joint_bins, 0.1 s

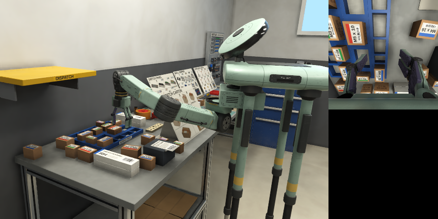R joints -57 107 76 96 72 101 65, 723 54 113, 2 0 -100, -95 30 -2, 81. Torso joints 592. Base. Camera 265 1305 553, 17 -95 -26, -98 -19 4

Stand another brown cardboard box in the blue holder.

114 126 124 137 126 129 130 173 128 128 128 128
